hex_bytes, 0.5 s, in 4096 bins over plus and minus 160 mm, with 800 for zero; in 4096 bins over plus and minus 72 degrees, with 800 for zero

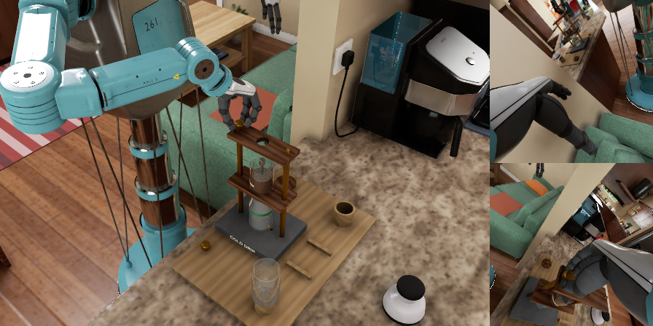R -21 610 830, 0 100 -1, 79 1 61, 17, tips 15 32 123, 21 64 125, 4 64 125. L 81 695 1531, 0 100 0, -26 0 97, 96, tips 15 12 123, 21 -106 124, 4 -106 125. Base. Camera 938, -1 66 75, 100 1 0

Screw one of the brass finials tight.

7FF81A7FB802800D75F96800800800800800800800800800800800800800800800000800800800800800800800800800800800800
